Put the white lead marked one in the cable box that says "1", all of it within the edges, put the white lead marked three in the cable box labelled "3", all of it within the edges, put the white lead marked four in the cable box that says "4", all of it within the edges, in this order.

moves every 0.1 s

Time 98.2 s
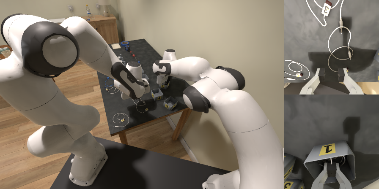C547 R549669444500600500571500570000e568579332 L490661391500600500593500537026e438530325

R501511500500543500500
R500509500500534500500
R499506500500522500500
R500503500500510500500
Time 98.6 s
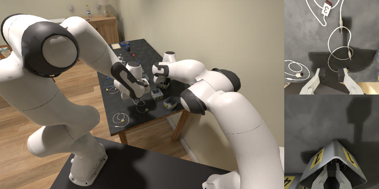C547 R549673444500600500595500531000e566582332 L490661391500600500593500537026e438530325

hold
hold
hold
R500500500500500500517
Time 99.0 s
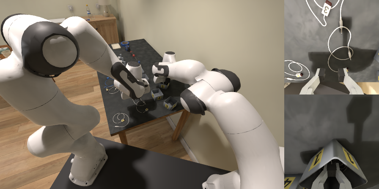C547 R549673444500600500595500531000e566582332 L490661391500600500593500537026e438530325

hold
hold
hold
hold
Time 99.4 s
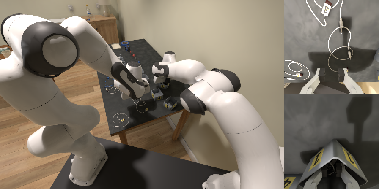C547 R549673444500600500595500531017e566582332 L490661391500600500593500537026e438530325

R500499500500496500500
R500499500500490500500
R500498501500481500500
R501497501500473500500
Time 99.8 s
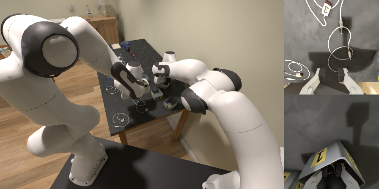C547 R549672444500600500586500551017e567582332 L490661391500600500593500537026e438530325

R500496500500464500500e503496500
R500493499500458500500
R499478499500461500500
R501460501500469500500
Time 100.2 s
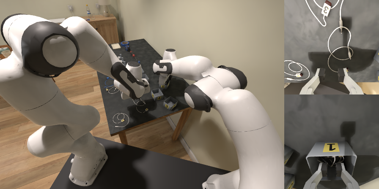C547 R549665444500600500543500590017e569578332 L490661391500600500593500537026e438530325

R499454501500477500500
R500460500500485500500
R501471499500491500500
R500481499500495500500
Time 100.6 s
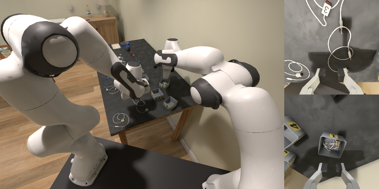C547 R549649444500600501522499598017e572570329 L490661391500600500593500537026e438530325

R500493500499498500500
hold
hold
R500500500500500500500
hold
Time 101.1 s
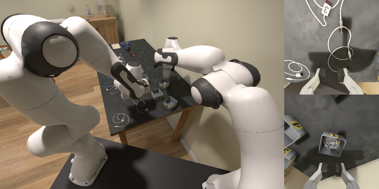C547 R549648444500600500521500598017e573570329 L490661391500600500593500537026e438530325

L500504501
L501511501e474507533
L500522501e474513544
L501530499
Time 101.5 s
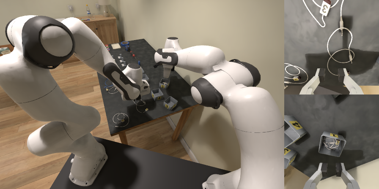C547 R549648444500600500521500598017e573570329 L490666391500600500593500537026e430533337

L501530499
L501524500
L501514500500501500500
L500506500
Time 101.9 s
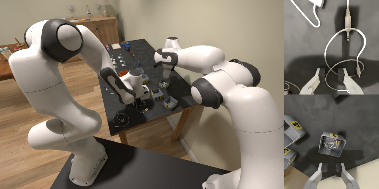C547 R549648444500600500521500598017e573570329 L491677391500600500593500536026e429540349

L500502500
L500502499
L500502500
hold
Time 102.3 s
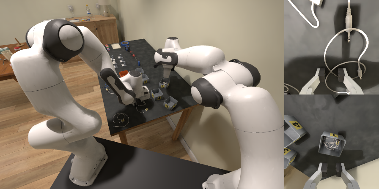C547 R549648444500600500521500598017e573570329 L491677391500600500593500536026e429540350

hold
L500501500
hold
hold
hold
L500500500500500500474
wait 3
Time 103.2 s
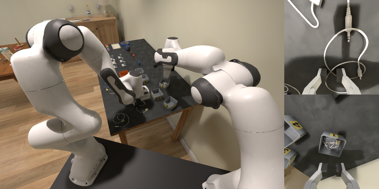C547 R549648444500600500521500598017e573570329 L491677391500600500593500536009e429540350

hold
hold
L500499498500499500500
L499496493500496500500
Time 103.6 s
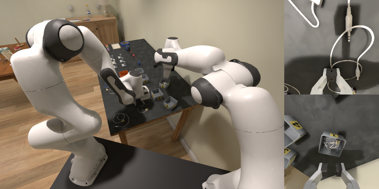C547 R549648444500600500521500598017e573570329 L491677391500600500593500537000e429540349

L498495485500493500500
L498498477500489500500
L497501472500485500500
L497501470500484500500
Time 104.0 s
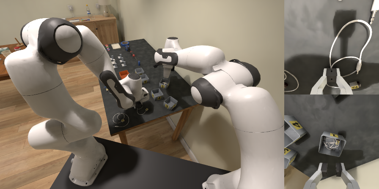C547 R549648444500600500521500598017e573570329 L490676382500600500585500552000e432536342

L497501473500486500500
L498501480500489500500
L499501487499493500526
L500501494
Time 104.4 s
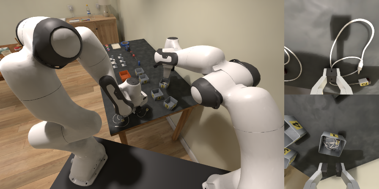C547 R549648444500600500521500598017e573570329 L489676372500600500575500566000e435534336

hold
hold
hold
hold
